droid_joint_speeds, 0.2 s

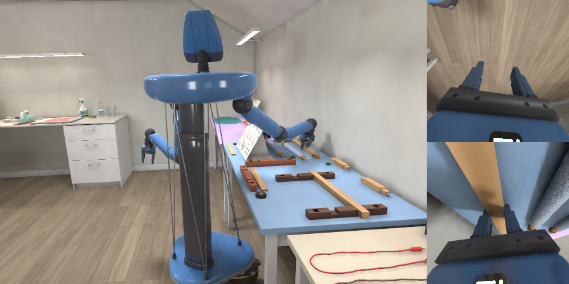R joints 29 49 52 24 -86 -57, 711 -466 844, 42 24 -88, -49 87 0, 30. L joints 83 -6 129 0 -111 -58, 119 548 785, 2 22 -98, -44 88 18, 60. Torso joints 561. Base. Camera -1365 -776 1371, 86 45 -23, 46 -89 -3

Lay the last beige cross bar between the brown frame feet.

[0.00, 0.00, -0.02, 0.00, 0.01, 0.00, 1.00, 0.00, 0.00, 0.00, 0.00, 0.00, 0.00, 0.36, 0.000, 0.000, 0.000, 0.00]
